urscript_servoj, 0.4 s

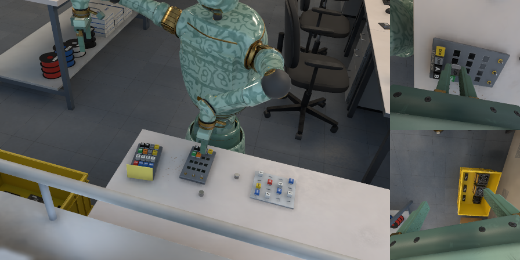R joints 146 75 -114 102 -125 134 -153, 443 -438 1054, 0 0 -100, 76 65 0, 110. L joints -54 144 39 130 95 -60 39, 390 196 805, 4 2 -100, 92 39 4, 17. Torso joints 236. Base. Camera 1284 802 1817, -61 -45 -65, -64 77 7
servoj([2.5433, 1.3096, -1.9851, 1.7796, -2.1842, 2.3328, -2.6703]) # right
rq_move(0) # right
servoj([-0.9376, 2.5088, 0.6880, 2.2743, 1.6640, -1.0554, 0.6872]) # left
rq_move(216) # left
set_torso([0.236])
set_base([0.000, 0.000, 0.0000])

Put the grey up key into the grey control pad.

servoj([-0.9704, 2.4504, 0.6829, 2.2864, 1.5651, -1.0105, 0.6916]) # left
rq_move(255) # left
set_base([0.000, 0.000, 0.0001])
